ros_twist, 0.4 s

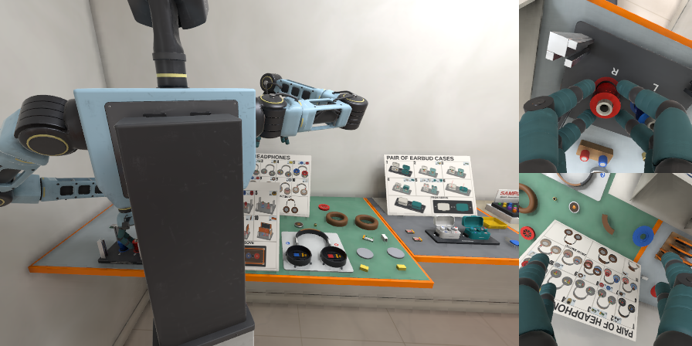R 332 -360 380, 0 0 -100, 0 100 0, 112, tips 19 -66 131, 19 66 131, -19 66 131, -19 -66 131. L 329 174 49, -2 -5 -100, 6 100 -5, 21, tips 18 19 131, 19 -18 131, -19 -18 131, -19 18 131. Base. Camera -522 27 590, 87 -35 -35, -37 -93 0

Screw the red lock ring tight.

right_twist: {linear: {x: 0.001, y: 0.000, z: 0.000}, angular: {x: 0.00, y: 0.00, z: 0.00}}
right_gripper: {position: 0.112}
right_thumb: {thumb_x: 0.000, thumb_y: 0.000, thumb_z: 0.000}
right_index: {index_x: 0.000, index_y: 0.000, index_z: 0.000}
right_middle: {middle_x: 0.000, middle_y: 0.000, middle_z: 0.000}
right_ring: {ring_x: 0.000, ring_y: 0.000, ring_z: 0.000}
left_twist: {linear: {x: 0.000, y: 0.000, z: 0.000}, angular: {x: -0.01, y: 0.00, z: -0.13}}
left_gripper: {position: 0.008}
left_thumb: {thumb_x: 0.000, thumb_y: -0.015, thumb_z: -0.002}
left_index: {index_x: 0.000, index_y: 0.019, index_z: -0.003}
left_middle: {middle_x: 0.000, middle_y: 0.021, middle_z: 0.001}
left_ring: {ring_x: 0.000, ring_y: -0.022, ring_z: -0.001}
cmd_vel: {linear: {x: 0.000, y: 0.000}, angular: {z: 0.000}}
